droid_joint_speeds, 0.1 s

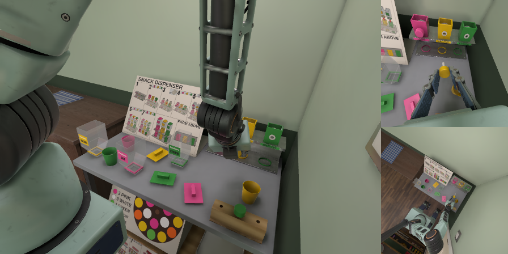R joints 53 32 18 139 -30 -31 -28, 479 -198 160, 70 -6 -71, 22 -93 29, 30. Torso joints 388. Base. Camera -32 -270 506, 80 37 -48, 45 -89 5

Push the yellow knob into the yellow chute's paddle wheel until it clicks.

[0.18, 0.93, 0.16, -0.30, -0.04, -1.16, 0.23, 1.00, 0.000, 0.000, 0.000, 0.00]
